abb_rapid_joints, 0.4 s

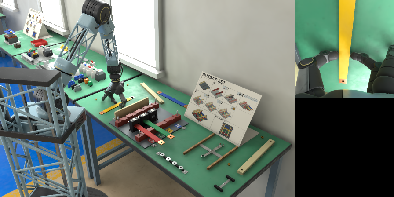R joints 34 38 19 123 -32 24 -48, 565 -157 3, -1 0 -100, 51 86 -1, 32, tips 0 -29 158, 30 125 157, 0 27 159, -30 125 157. Torso joints 480. Base. Camera -1123 -823 1066, 84 23 -49, 24 -97 -4
MoveAbsJ [33.5,37.9,19.5,123.4,-31.5,23.8,-47.6], vmax, fine, tool0;
g_MoveTo 32.4;
Set_thumb [0.0,-29.0,157.7];
Set_index [30.3,125.0,156.7];
Set_middle [0.0,26.7,159.3];
Set_ring [-30.3,125.0,156.7];
Set_torso [479.7];
Set_base [0.0,0.0,0.0];

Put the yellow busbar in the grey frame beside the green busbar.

MoveAbsJ [34.1,37.7,19.9,123.4,-31.2,24.2,-48.1], vmax, fine, tool0;
g_MoveTo 10.3;
Set_thumb [0.0,-20.4,157.4];
Set_index [30.3,124.4,157.2];
Set_middle [0.0,15.4,159.8];
Set_ring [-30.3,124.4,157.2];
